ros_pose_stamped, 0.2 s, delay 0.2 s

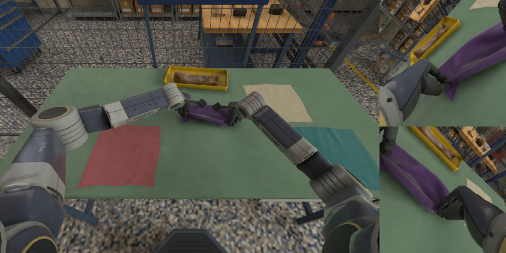R 590 -182 868, -2 0 -100, 100 -4 -2, 0, tips 15 38 126, 22 52 126, 4 52 126, -13 47 122, -28 49 109. L 634 19 877, 3 -1 -100, -97 22 -4, 0, tips 17 -37 125, 22 -51 126, 8 -50 127, -13 -46 122, -28 -49 109. Base. Head 0 52. Camera 109 -1 1451, 61 0 -79, 0 -100 0
right_pose: {position: {x: 0.5898, y: -0.1820, z: 0.8678}, orientation: {x: -0.723, y: -0.691, z: 0.007, w: 0.008}}
right_gripper: {position: 0.0000}
right_thumb: {thumb_x: 0.0153, thumb_y: 0.0384, thumb_z: 0.1260}
right_index: {index_x: 0.0216, index_y: 0.0525, index_z: 0.1263}
right_middle: {middle_x: 0.0041, middle_y: 0.0517, middle_z: 0.1264}
right_ring: {ring_x: -0.0127, ring_y: 0.0469, ring_z: 0.1216}
right_little: {little_x: -0.0275, little_y: 0.0488, little_z: 0.1090}
left_pose: {position: {x: 0.6340, y: 0.0192, z: 0.8768}, orientation: {x: -0.623, y: 0.782, z: -0.014, w: 0.011}}
left_gripper: {position: 0.0000}
left_thumb: {thumb_x: 0.0171, thumb_y: -0.0373, thumb_z: 0.1251}
left_index: {index_x: 0.0219, index_y: -0.0513, index_z: 0.1259}
left_middle: {middle_x: 0.0077, middle_y: -0.0498, middle_z: 0.1269}
left_ring: {ring_x: -0.0128, ring_y: -0.0465, ring_z: 0.1216}
left_little: {little_x: -0.0281, little_y: -0.0489, little_z: 0.1095}
base: {forward: 0.0000, left: 0.0000, turn_left: 0.000}
head: {pan: -0.001, tilt: 0.909}

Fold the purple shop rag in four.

right_pose: {position: {x: 0.5909, y: -0.1826, z: 0.8691}, orientation: {x: -0.723, y: -0.691, z: 0.007, w: 0.008}}
right_thumb: {thumb_x: 0.0191, thumb_y: 0.0761, thumb_z: 0.1082}
right_index: {index_x: 0.0190, index_y: 0.0326, index_z: 0.1176}
right_middle: {middle_x: 0.0051, middle_y: 0.0408, middle_z: 0.1204}
right_ring: {ring_x: -0.0126, ring_y: 0.0471, ring_z: 0.1216}
right_little: {little_x: -0.0275, little_y: 0.0493, little_z: 0.1091}
left_pose: {position: {x: 0.6342, y: 0.0188, z: 0.8800}, orientation: {x: -0.623, y: 0.782, z: -0.014, w: 0.011}}
left_gripper: {position: 0.0005}
left_thumb: {thumb_x: 0.0189, thumb_y: -0.0711, thumb_z: 0.1084}
left_index: {index_x: 0.0190, index_y: -0.0323, index_z: 0.1169}
left_middle: {middle_x: 0.0048, middle_y: -0.0375, middle_z: 0.1200}
left_ring: {ring_x: -0.0128, ring_y: -0.0464, ring_z: 0.1216}
left_little: {little_x: -0.0280, little_y: -0.0489, little_z: 0.1095}
